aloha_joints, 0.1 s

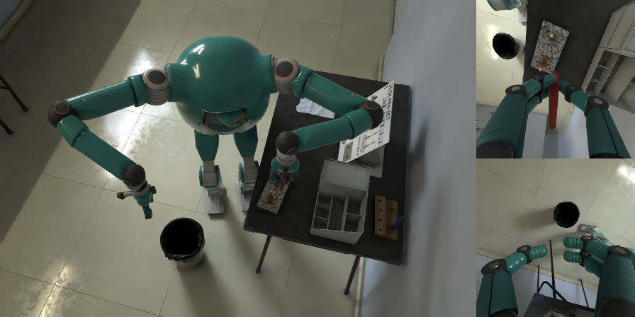R joints 113 92 -97 123 95 -72 -134, 425 -303 845, 0 -1 -100, -99 -13 0, 21, tips 0 -20 129, 12 19 130, -12 18 130. L joints 102 73 -60 125 -80 96 156, 413 182 930, 0 1 -100, 18 98 1, 4, tips 0 12 146, 12 -8 146, -12 -11 148. Torso joints 396. Base. Camera 1070 -5 2178, -52 3 -85, 9 100 -2
[1.786, 1.280, -1.046, 2.175, -1.394, 1.668, 2.720, 0.03, 0.000, 0.012, 0.146, 0.012, -0.008, 0.146, -0.012, -0.011, 0.148, 1.978, 1.604, -1.685, 2.144, 1.660, -1.250, -2.333, 0.17, 0.000, -0.020, 0.129, 0.012, 0.019, 0.130, -0.012, 0.018, 0.130, 0.396, 0.000, 0.000, 0.000]

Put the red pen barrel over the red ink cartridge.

[1.783, 1.187, -1.071, 2.176, -1.433, 1.653, 2.775, 0.00, 0.000, 0.007, 0.144, 0.012, -0.005, 0.145, -0.012, -0.005, 0.145, 1.979, 1.604, -1.684, 2.146, 1.660, -1.251, -2.331, 0.17, 0.000, -0.020, 0.129, 0.012, 0.019, 0.130, -0.012, 0.018, 0.130, 0.396, 0.000, 0.000, 0.000]
